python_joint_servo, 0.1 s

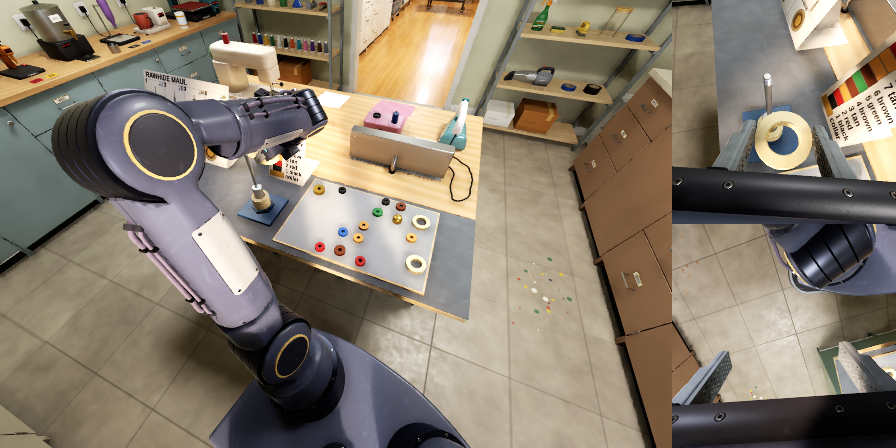R joints -32 -30 -3 103 -21 115 22, 178 -279 350, 0 0 -100, 0 100 0, 110. L joints -1 5 -15 100 -67 69 -84, 389 517 252, 4 70 -71, 100 -5 0, 57. Torso joints 504. Camera 33 44 652, 51 36 -78, 57 -82 0
right.servo_j([-0.567, -0.523, -0.052, 1.805, -0.363, 2.015, 0.392])
right.gripper.move(0.110)
left.servo_j([-0.011, 0.085, -0.257, 1.747, -1.169, 1.203, -1.472])
left.gripper.move(0.057)
torso.move(0.504)

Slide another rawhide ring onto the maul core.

left.servo_j([0.059, 0.083, -0.309, 1.650, -1.139, 1.166, -1.577])
left.gripper.move(0.047)
